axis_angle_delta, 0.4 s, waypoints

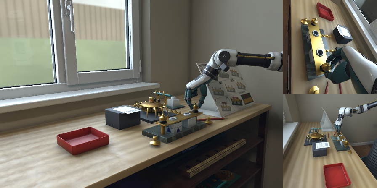R 465 -474 93, 0 -1 -100, 94 35 0, 13, tips 14 33 124, 24 67 126, 5 55 123, -10 41 57, -21 41 52. Base. Camera 384 495 317, 32 -93 -18, -95 -32 -2

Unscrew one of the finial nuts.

position: -0.2 0.6 0.4; rotation: 0.57 0.10 0.82 1.2; gripper: 0.4; thumb: 0.1 0.0 0.0; index: -0.1 -0.7 -0.2; middle: 0.1 0.6 0.2; ring: 0.0 0.2 0.0; little: 0.0 0.1 0.0
base: 0.0 0.0 0.0
